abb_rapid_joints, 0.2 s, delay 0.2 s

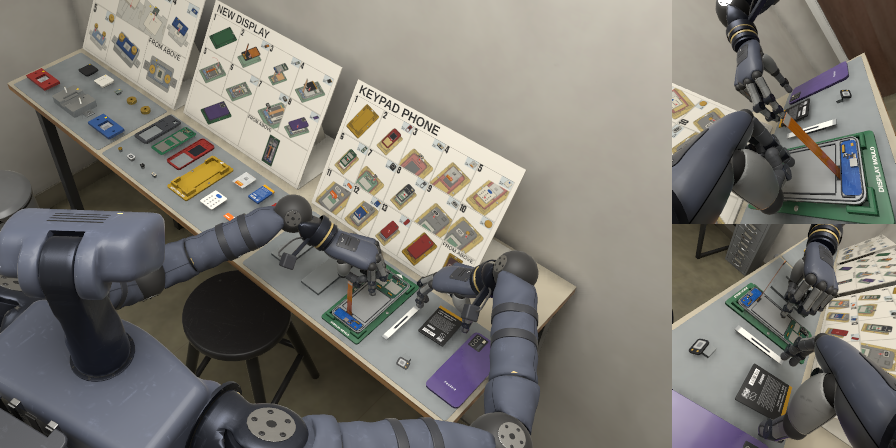R joints 66 53 -62 76 108 -76 -63, 575 -282 50, 1 2 -100, 19 98 2, 81, tips 15 -1 124, 24 95 125, 6 95 125, -10 40 66, -21 40 59. L joints 51 5 -47 76 72 -60 -36, 567 -131 39, 7 -34 -94, -18 92 -34, 0, tips 21 -44 81, 18 -48 125, 6 -44 74, -10 -40 66, -22 -39 60. Torso joints 652. Base. Camera -264 -514 1177, 60 34 -72, 49 -87 0
T_ROB_R: MoveAbsJ [66.3,52.6,-62.2,76.2,107.6,-75.6,-62.8], vmax, fine, tool0;
T_ROB_R: g_MoveTo 80.8;
T_ROB_R: Set_thumb [15.2,-1.1,124.0];
T_ROB_R: Set_index [23.8,94.7,125.2];
T_ROB_R: Set_middle [6.4,94.7,125.0];
T_ROB_R: Set_ring [-10.1,40.3,65.8];
T_ROB_R: Set_little [-21.2,39.5,59.1];
T_ROB_L: MoveAbsJ [50.9,5.4,-47.3,76.1,71.5,-59.9,-36.1], vmax, fine, tool0;
T_ROB_L: g_MoveTo 0.0;
T_ROB_L: Set_thumb [21.5,-44.0,80.6];
T_ROB_L: Set_index [17.6,-47.9,124.6];
T_ROB_L: Set_middle [5.9,-43.5,74.2];
T_ROB_L: Set_ring [-9.9,-40.0,65.9];
T_ROB_L: Set_little [-22.5,-38.9,59.8];
Set_torso [652.0];
Set_base [0.0,0.0,0.0];

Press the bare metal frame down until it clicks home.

T_ROB_R: MoveAbsJ [65.7,51.9,-64.0,74.5,108.2,-73.7,-64.9], vmax, fine, tool0;
T_ROB_R: g_MoveTo 67.8;
T_ROB_R: Set_thumb [15.3,6.6,124.0];
T_ROB_R: Set_index [23.7,88.1,125.2];
T_ROB_R: Set_middle [6.4,89.7,125.0];
T_ROB_R: Set_ring [-10.1,40.4,65.0];
T_ROB_R: Set_little [-21.6,39.5,58.3];
T_ROB_L: MoveAbsJ [49.6,5.2,-47.6,74.8,71.6,-58.7,-38.0], vmax, fine, tool0;
T_ROB_L: Set_thumb [21.4,-44.1,80.6];
T_ROB_L: Set_index [17.5,-48.2,124.9];
T_ROB_L: Set_middle [5.9,-43.5,74.1];
T_ROB_L: Set_ring [-9.9,-40.0,65.8];
